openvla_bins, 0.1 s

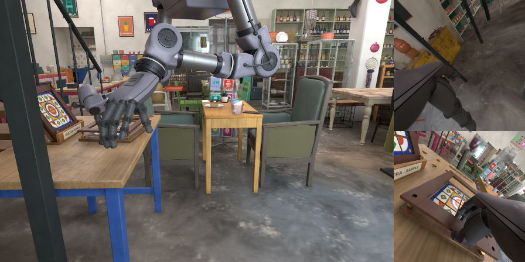R -451 -9 1225, 2 93 38, 13 -38 92, 28, tips 15 26 124, 22 69 126, 5 69 126, -12 42 56, -28 40 51. L -152 7 562, 1 96 27, 63 -22 75, 96, tips 15 12 123, 26 -105 124, 5 -106 125, -16 -106 122, -40 -102 103. Base. Camera 1162, -1 -96 -27

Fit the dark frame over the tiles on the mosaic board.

128 129 129 128 128 128 35 128 128 128 128 128 128 128 128 128 128 128 128 128 128 128 128 128 128 128 128 128 255 128 128 128 128 128 128 128 128 128 128 128 128 128 128 128 128 128 128
